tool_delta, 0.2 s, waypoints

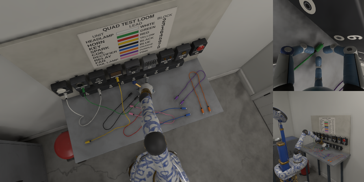R 66 1204 452, 7 77 64, 90 -32 29, 27, tips 0 -21 132, 19 11 132, -19 11 132. Base. Camera 1225, 0 95 32, 100 0 0

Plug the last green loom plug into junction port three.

R494497508500500500501i500501500m500500500
